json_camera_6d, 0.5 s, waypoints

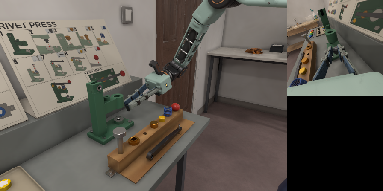R -49 27 715, -72 54 -44, -65 -29 70, 20. Base. Camera 375, -1 -92 -38
{"arm": {"position": [-0.049, 0.027, 0.715], "rotation": [-0.247, -0.792, -0.558, -0.651, -0.291, 0.701], "gripper": 0.020}, "base": [0.000, 0.000, 0.000]}

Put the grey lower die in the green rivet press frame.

{"arm": {"position": [-0.054, 0.037, 0.714], "rotation": [-0.249, -0.790, -0.560, -0.645, -0.295, 0.705], "gripper": 0.012}, "base": [0.001, 0.000, 0.000]}
